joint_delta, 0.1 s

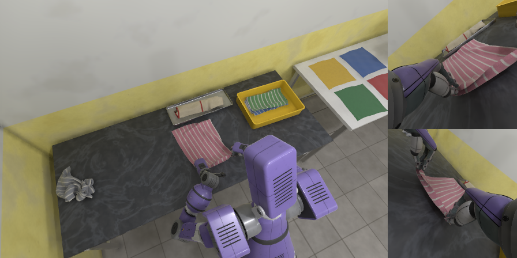R joints 32 39 -25 130 36 -70 10, 422 -108 86, 11 8 -99, 80 58 14, 0, tips 15 40 125, 22 48 125, 3 47 125, -13 47 121. L joints 34 31 -38 136 0 -91 48, 419 114 87, 15 0 -99, -99 -1 -15, 0, tips 16 -39 125, 24 -52 126, 4 -49 125, -13 -47 122. Torso joints 462. Base. Camera 48 311 1308, 45 -18 -87, -37 -93 0

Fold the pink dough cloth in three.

R449513488518475514500501t503524490i497487494m502494496r500500500 L452510488511483507514500t501475489i496515493m500507496 B500500500
